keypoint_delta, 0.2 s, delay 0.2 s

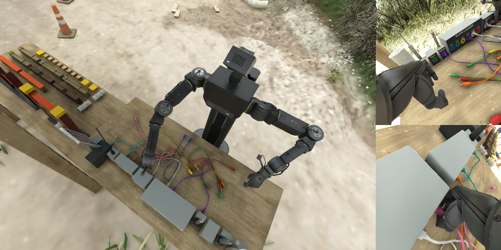R -152 1148 363, 33 93 -16, -77 37 52, 0, tips 5 31 94, 16 44 94, 5 37 59, -8 34 52, -18 33 47. L 428 1010 266, -20 97 16, 62 0 78, 15, tips 14 -20 90, 14 -59 91, 5 -37 62, -8 -34 55, -18 -33 50. Base. Camera 1182, 8 85 52, 100 -9 0

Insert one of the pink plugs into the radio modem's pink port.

R494495496500501500500501500t513523483i505479482m500500496r500500497l500501496 L499501499501499500501499500t500500500i500500500m500500500r500500500l500500500 B500500500
